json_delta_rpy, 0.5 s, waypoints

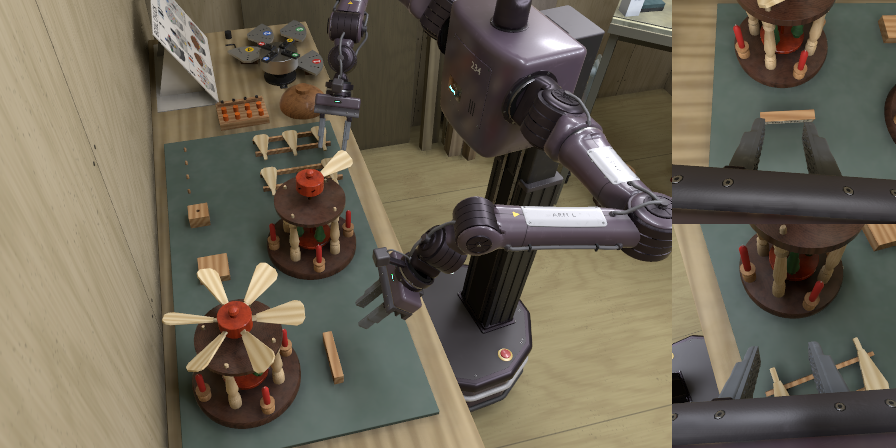R 402 -139 171, 31 48 -82, 91 -39 12, 48. L 529 379 197, 59 -16 -79, -26 -96 0, 37. Base. Camera 810 978 1127, -24 -65 -72, -94 35 0

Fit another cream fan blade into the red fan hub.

{"right": {"position": {"x": -20.0, "y": -59.3, "z": -105.8}, "rotation": {"roll": 8.0, "pitch": 4.1, "yaw": 16.1}}, "left": {"position": {"x": 0.3, "y": -0.3, "z": -0.1}}, "base": {"forward": -0.2, "left": 0.0, "turn_left": 0.0}}
